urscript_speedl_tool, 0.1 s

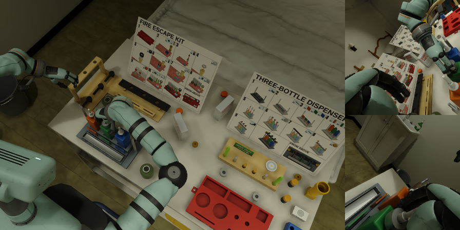R -268 1039 492, 1 100 -1, -89 1 45, 25, tips 12 20 104, 20 58 105, 5 58 105. L -395 927 599, 21 98 3, -97 21 -12, 27, tips 12 -20 104, 20 -58 105, 5 -59 105. Base. Camera 1192, 0 89 45, 100 0 0

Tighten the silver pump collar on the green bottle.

speedl(in_tool([0.000, 0.000, 0.000, 0.01, -0.01, 2.01]), a=5) # right
rq_move(224) # right
set_thumb([0.000, 0.012, -0.006]) # right
set_index([0.000, 0.000, 0.000]) # right
set_middle([0.000, 0.000, 0.000]) # right
speedl(in_tool([0.000, 0.000, 0.000, 0.00, 0.00, 0.00]), a=5) # left
rq_move(170) # left
set_thumb([0.000, 0.000, 0.000]) # left
set_index([0.000, 0.000, 0.000]) # left
set_middle([0.000, 0.000, 0.000]) # left
set_base([0.000, 0.000, 0.00])
